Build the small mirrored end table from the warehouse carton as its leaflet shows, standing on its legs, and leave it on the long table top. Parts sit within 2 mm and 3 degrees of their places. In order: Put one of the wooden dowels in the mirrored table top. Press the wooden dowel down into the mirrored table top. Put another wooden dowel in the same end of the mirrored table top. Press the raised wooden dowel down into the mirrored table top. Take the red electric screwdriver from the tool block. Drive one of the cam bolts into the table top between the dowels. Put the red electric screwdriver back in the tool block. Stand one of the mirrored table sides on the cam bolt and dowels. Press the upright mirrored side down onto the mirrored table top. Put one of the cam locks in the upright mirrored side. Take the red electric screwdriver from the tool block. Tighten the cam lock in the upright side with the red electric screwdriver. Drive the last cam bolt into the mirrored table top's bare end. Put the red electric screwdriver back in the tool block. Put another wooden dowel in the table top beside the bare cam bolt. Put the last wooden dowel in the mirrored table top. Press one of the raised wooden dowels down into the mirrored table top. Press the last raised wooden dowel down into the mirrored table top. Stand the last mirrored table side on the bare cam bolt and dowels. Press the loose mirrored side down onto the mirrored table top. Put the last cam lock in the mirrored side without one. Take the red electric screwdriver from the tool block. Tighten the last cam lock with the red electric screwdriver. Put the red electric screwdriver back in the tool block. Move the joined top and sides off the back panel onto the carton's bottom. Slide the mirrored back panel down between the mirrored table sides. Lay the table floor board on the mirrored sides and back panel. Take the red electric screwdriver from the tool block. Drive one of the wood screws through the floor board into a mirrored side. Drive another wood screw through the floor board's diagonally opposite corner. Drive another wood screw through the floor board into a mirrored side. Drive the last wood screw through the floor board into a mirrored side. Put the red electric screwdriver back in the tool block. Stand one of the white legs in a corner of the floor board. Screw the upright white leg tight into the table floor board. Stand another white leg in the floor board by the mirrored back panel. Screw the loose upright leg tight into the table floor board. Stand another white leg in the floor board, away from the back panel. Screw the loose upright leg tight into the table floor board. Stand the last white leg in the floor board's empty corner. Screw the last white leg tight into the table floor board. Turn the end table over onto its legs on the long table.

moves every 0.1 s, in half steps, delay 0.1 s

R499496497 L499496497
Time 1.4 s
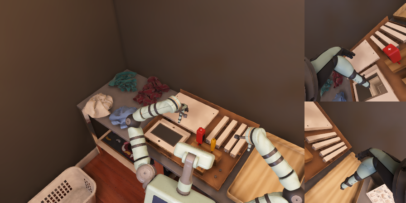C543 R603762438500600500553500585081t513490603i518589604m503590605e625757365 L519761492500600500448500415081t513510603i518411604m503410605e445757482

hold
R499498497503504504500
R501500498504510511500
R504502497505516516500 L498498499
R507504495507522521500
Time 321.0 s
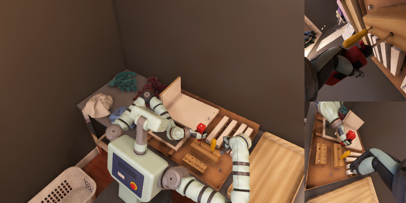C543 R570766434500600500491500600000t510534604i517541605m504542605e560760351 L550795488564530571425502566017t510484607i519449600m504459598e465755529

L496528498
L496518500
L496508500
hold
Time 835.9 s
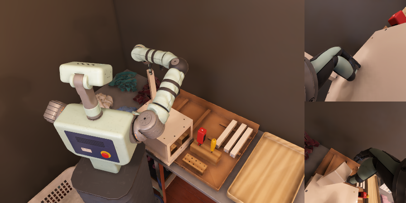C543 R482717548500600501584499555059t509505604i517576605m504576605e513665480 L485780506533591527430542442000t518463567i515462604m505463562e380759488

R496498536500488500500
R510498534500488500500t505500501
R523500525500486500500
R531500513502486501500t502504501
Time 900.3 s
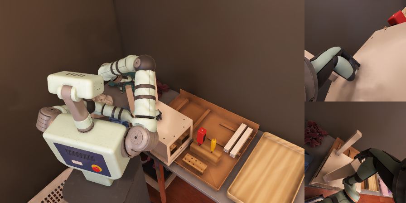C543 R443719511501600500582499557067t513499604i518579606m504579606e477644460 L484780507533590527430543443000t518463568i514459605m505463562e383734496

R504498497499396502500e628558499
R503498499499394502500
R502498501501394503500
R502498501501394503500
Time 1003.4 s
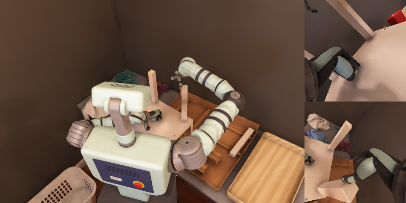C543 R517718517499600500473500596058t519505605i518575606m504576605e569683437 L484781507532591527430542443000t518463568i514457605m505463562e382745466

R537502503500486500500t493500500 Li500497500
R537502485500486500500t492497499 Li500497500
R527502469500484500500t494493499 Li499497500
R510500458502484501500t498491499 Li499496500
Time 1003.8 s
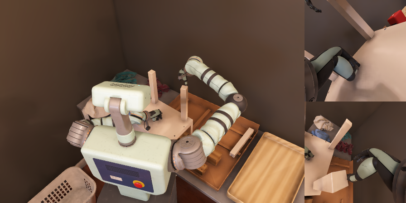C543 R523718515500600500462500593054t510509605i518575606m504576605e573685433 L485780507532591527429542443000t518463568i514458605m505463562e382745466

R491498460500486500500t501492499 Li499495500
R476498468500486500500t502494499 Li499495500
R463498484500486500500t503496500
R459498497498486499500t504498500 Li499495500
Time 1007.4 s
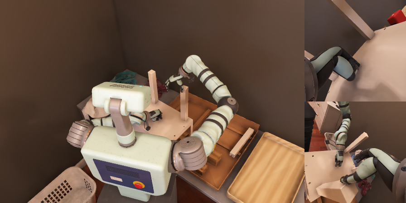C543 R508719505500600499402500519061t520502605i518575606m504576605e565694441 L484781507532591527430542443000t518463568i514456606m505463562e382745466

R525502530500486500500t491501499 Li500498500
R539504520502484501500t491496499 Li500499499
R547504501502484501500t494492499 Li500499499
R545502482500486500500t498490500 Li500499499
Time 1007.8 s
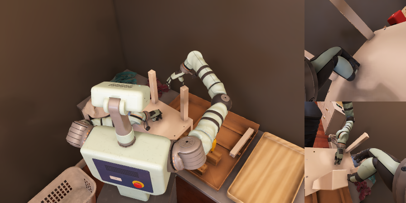C543 R512719510499600500400499507053t509510604i518575606m504576605e559693445 L484781507533591527430542443000t518463568i514457605m505463562e382745466

R532500467500486500500t501491500 Li499498500
R514498458500486500500t504493500 Li499497500
R494498459500486500500t506496500 Li499497500
R478498467500486500500t506499501 Li499497500
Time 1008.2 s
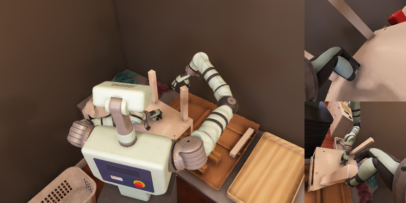C543 R517719501499600501400500495065t509498604i518575606m504576605e565694440 L485780507532591527429542443000t518463568i514458605m505463562e382745466

R475498479498490499500t505502501 Li499497500
R480498490498494499500t503504501 Li499497500
Rt502506501
R498500499499498502500t500507501 Li499497500
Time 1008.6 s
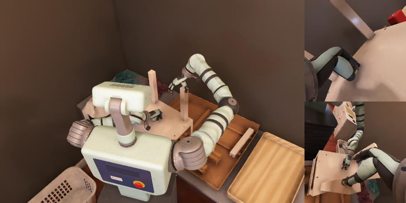C543 R513719498500600500401500490065t515498604i518575606m504576605e565695441 L485780507532591527430542443000t518463568i514457605m505463562e382745466

R499500488t499507500
R501498476
R521498484t498503500
R547498508t498499500
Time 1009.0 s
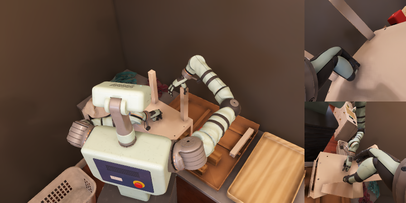C543 R515719495499600500401499489058t514505604i518575606m504576605e568695438 L485781507532591527430542443000t518463568i514457605m505463562e382745466

R551498537
R534498557
R514502547t500499500
R503506521
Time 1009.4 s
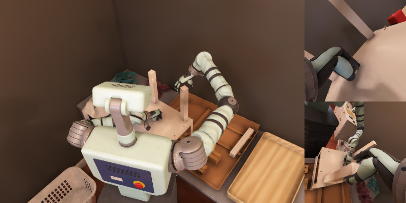C543 R522719503499600499401499489059t513504605i518575606m504576605e565694441 L485780507532591527430542443000t518463568i514457605m505463562e382745466

R498512504
R501518498
R501512498
R499504502
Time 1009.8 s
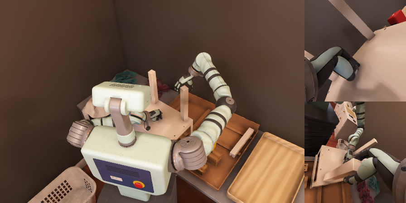C543 R522723504499600500401499489060t513503605i518575606m504576605e563695442 L485780507532591527430542443000t518463568i514457605m505463562e382745466

hold
hold
Li499497500
hold
hold
R500498500
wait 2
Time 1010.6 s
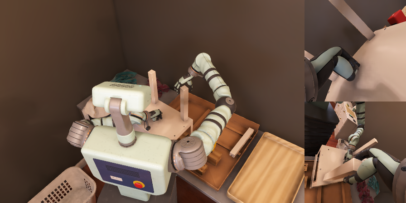C543 R522723504499600500401499489060t513503605i518575606m504576605e563695442 L485780507532591527430542443000t518463568i514457605m505463562e382745466

Rt500501500m500499500
Rt500504500i500496500m500495500
hold
Rt500504500m500495500
Rt500504500i500496500m500495500
Rt500504500i500496500m500495500
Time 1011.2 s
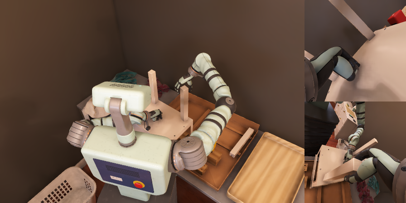C543 R522723504499600500401499489051t513507605i518571606m504570605e563695442 L485780507532591527430542443000t518463568i514457605m505463562e382745466

Rt500504500i500495500m500495500
Rt500504500i500495500m500495500
Rt500504500i500495500m500499500
Rt500504500i500495500
Rt500504500i500494500m500501500
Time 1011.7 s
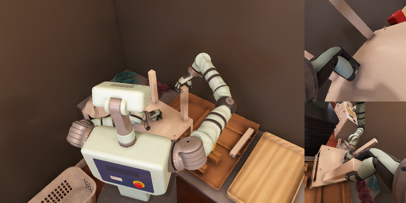C543 R522723504499600500401499489040t513512605i518564606m504566606e563695442 L485781507532591527430542443000t518463568i514457605m505463562e382745466

Rt500499500i500494500
Ri500494500
Rt501515497i499491497m500494498
Rt503534489i499479492m500487496 Li500497500
Rt503536487i499478491 Li500497500
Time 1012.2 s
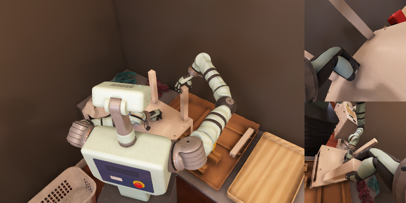C543 R522723504499600500401499489037t513513605i518559606m504566605e563695442 L485781507532591527430542443000t518463568i514457605m505463562e382745466

Rt504537485i499475490m500487496 Li500497500
Rt505538484i498474489m501486496 Li499497500
Rt506541481i496471487m501485496 Li499497500
Rt510544478i493469485
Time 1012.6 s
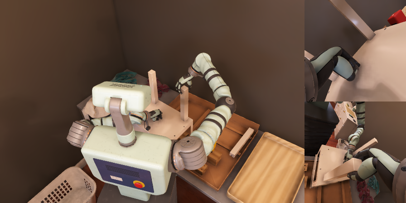C543 R522723505499600500401499489028t509518604i524557605m503560604e563695442 L485780507532591527430542443000t518463568i514458605m505463562e382745466

Rt512544476i495467483m501487496
Rt512545475i497465483 Li499496500
R500498500500516500500t513546474i497465482 Li499496500
R500498500498540499500t513546473i496464481m503486495 Li499496500
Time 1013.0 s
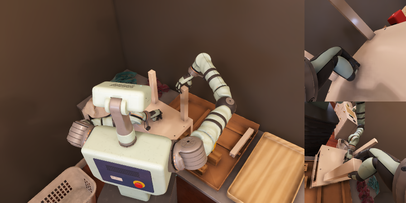C543 R522723504499600500401499489028t508519604i520558605m501560604e563695442 L485780507532591527429542443000t518463568i514457605m505463562e382745466

R501498498498554499500t513548471i497462479 Li499496500
R501498498500556500500t512549469m503485494 Li499496500
R501498498500556500500i496462478 Li499496500
R498498499500556500500t513548469 Li499496500
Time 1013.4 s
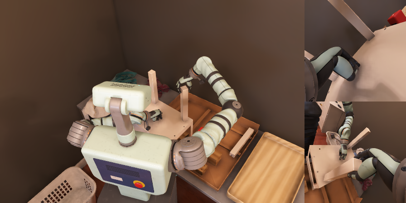C543 R522723504500600500403500525028t509519604i520559605m502560604e570697436 L485780507532591527429542443000t518463568i514457605m505463562e382745466

R498498499500556500500
R500498500500556500500
R498498499500556500500
R498498499498556499500
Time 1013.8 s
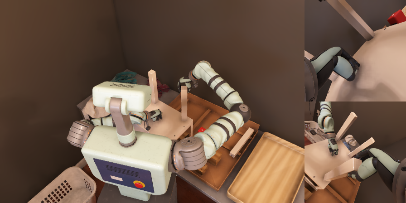C543 R522723504499600500422499562027t510520604i521559605m502560604e576695430 L485780507532591527429542443000t518463568i514457605m505463562e382745466

R498496499498546499500i496461478m502485495
R498496499500536500500
R498498499500530500500
R498498499500528500500
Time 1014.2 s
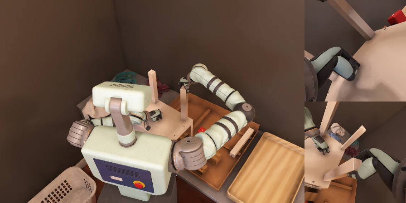C543 R522723504500600500448500585027t509520603i521559605m502560604e578691427 L485780507532591527429542443000t518463568i514457605m505463562e382745466

R498496499498528499500
R499496502498528499500t515548469i497460477
R499498502498530499500
R500496500498530499500
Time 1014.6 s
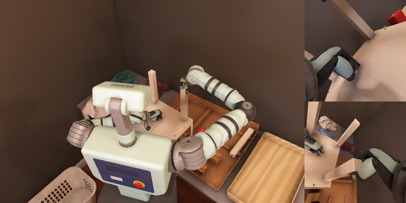C543 R522723504500600500466499594027t507520603i521559605m502560605e578689427 L485780507532591527429542443000t518463568i514457605m505463562e382745466

R500496500498528499500
R501498503498528499500t519548469m502484494
R502496501498524499500
R502496501498518499500t522548468
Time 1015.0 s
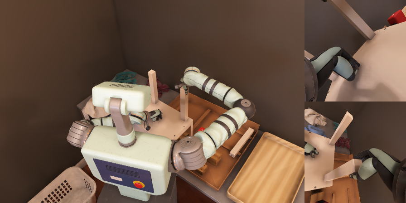C543 R522723504499600500486500599026t504521603i521558605m502560605e577686428 L485781507532591527430542443000t518463568i514457605m505463562e382745466

R502496501498514499500 Li500497500
R502496501498512499500 Li500497500
R500498500500500500500 L500498500500500500500i500497500
Li500497500
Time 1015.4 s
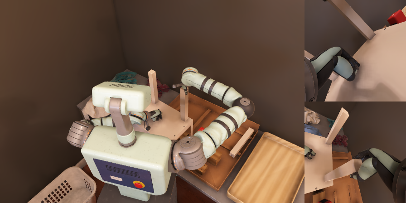C543 R522723504499600501495499600026t504521603i521558605m503560605e577685429 L485781507532591527430542443000t518463568i514457605m505463562e382745466

L502500501i499497500
R500498500 Li499496500
Li499495500
Li499495500
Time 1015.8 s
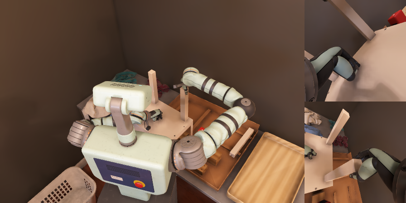C543 R522723504499600501492499600026t504521603i521558605m502560605e577685428 L485780507532591527430542443000t518463568i514458605m505463562e382745466

Li499495500
Li499496500
Li499496500
Li499496500
Rt521547471i496461478m501486495 Li499495500
Rt512523493i496482494m501493498 Li499495500
Rt500499500i500501500m501500500 Li499495500
Rm500501500 Li499496500
Rt501499500i500502500m500502500 Li499496500
Rt501500500i500502500m500503500
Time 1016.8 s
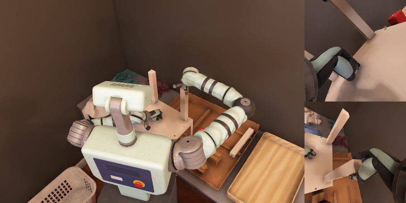C543 R522723504499600501492499600030t503517603i521560605m503561605e577685428 L485780507532591527430542443000t518463568i514458605m505463562e382745466

Rt501498500i500504500m500504500 Li499495500
Rt505491500i499510499m500509500 Li499495500
Rt509484500i497515499m501514500 Li499495500
Rt508487501i497511500 Li499495500
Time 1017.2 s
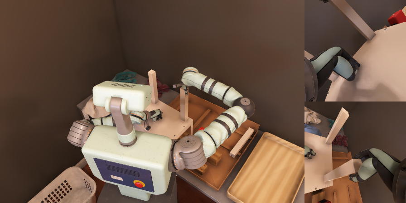C543 R522723504499600501493499600038t505515603i521565605m502566605e577685428 L485780507532591527430542443000t518463568i514458605m505463562e382745466

Rt505494501i498505500m501506500 Li499495500
Ri499500500m501500500 Li499495500
Ri499499500m500498500 Li499495500
Rt500501500 Li499495500
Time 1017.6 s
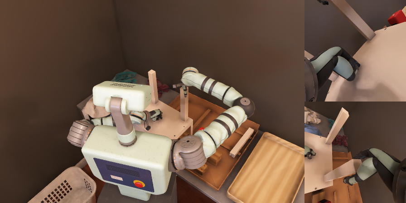C543 R522723504499600501493499600060t512503604i518575605m504576605e577685428 L485780507532591527430542443000t518463568i514458605m505463562e382745465

Li499495500
R499496497500496500500 Li499495500
R499492497500490500500 Li499495500
R499488497499484497500 Li499495500
R500486500499480497500 Li499495500
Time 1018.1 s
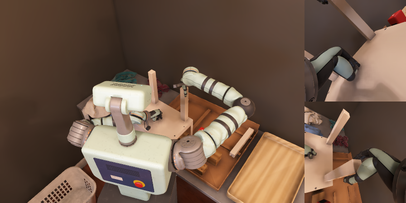C543 R522722504499600500490499599058t513504604i518575605m503575605e577685428 L485780507532591527430542443000t518463568i514458605m505463562e382745465

R500488500498484499500 Li499495500
Li499495500
R499496497 Li499495500
Li499495500
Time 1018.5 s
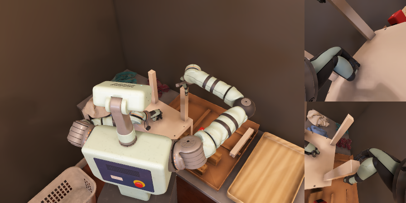C543 R522721504500600499479501598058t513504604i518574605m503575605e577685428 L485780507532591527430542443000t518463568i514458605m505463562e382745465

Li499495500
Li499495500
Li499495500
Li499495500
Li499495500
Li499495500
Li499495500
R497498496 Li499495500
Li499495500
Li499495500
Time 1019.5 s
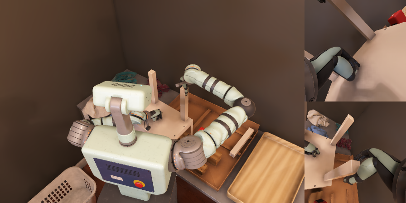C543 R522721504500600499479501598058t513504604i518574605m503575605e577685428 L485780507532591527430542443000t518463568i514458605m505463562e382745465

Li499495500
Li499495500
R499494497 L498496499i499495500
R499486497 L498490499i499495500
R499474497502498501500 L499478497i499495500
R502458496503498499500 L499460497i500499500
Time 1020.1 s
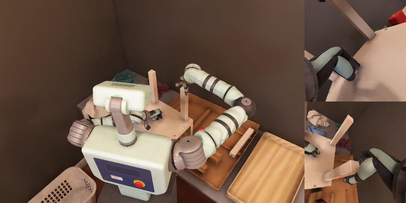C543 R522719504500600499479501598058t513504604i518574605m503575605e577684428 L485779507532591527429542443000t518463568i514457605m505463562e382744466

R504454496503498499500 L497456496i500502499
R504470496 L497472496i500503499
L499490497
hold
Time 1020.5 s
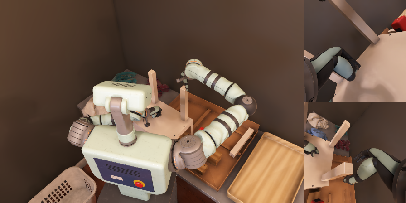C543 R523712504501600501478499598058t513504604i518574605m503575605e578681427 L484773507532591527429542443000t518463567i515461604m505463562e381742468

hold
R524484492500494496500t500505500i500495500m500496500 L490462493
R552472486502488492500t500506500i500494500m500495500 L478428485
R575476479505484489500m500495500 L470410476e468454520
R591484474506482487500t501514499i500491500m500495500 L464402473e463444522
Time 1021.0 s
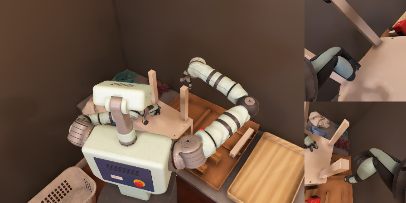C543 R529710503503600501473500596052t513507604i518571605m503572605e580680423 L482765506532591527430542443000t518463567i515461604m505463562e378739469

R598488473504480487500t500502500i500499500m500498500 L461400472
R600490474504480487500t500499500 L457398474
R599490476505480485500 L456400476
R598490477505480485500 L455400478
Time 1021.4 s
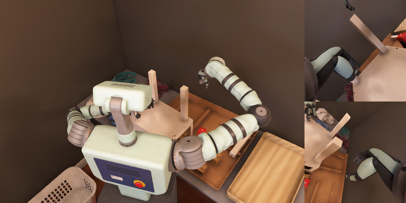C543 R553707497513599508458498591043t513512604i518567605m503568605e588681407 L473741500532591527430542443000t518463567i515461604m505463562e367722473

R597490475505480485500 L454400480
R597490475505480485500 L454400480
R597490475505480485500 L452398480
R598490473505480485500 L451400482
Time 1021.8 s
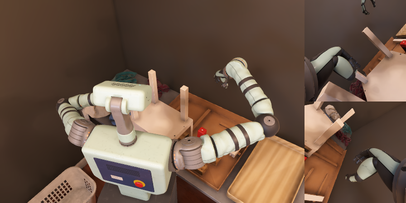C543 R576705493522596515444500583045t513510604i518568605m503568605e591682398 L463720495532591527430542443000t518463567i515461604m505463562e358704473

R600490474504480484500 L448400488
R597490475504482484500 L445402493
R592490476504482487500 L441406502499502502500
R584490479504482487500 L436412513498504504500
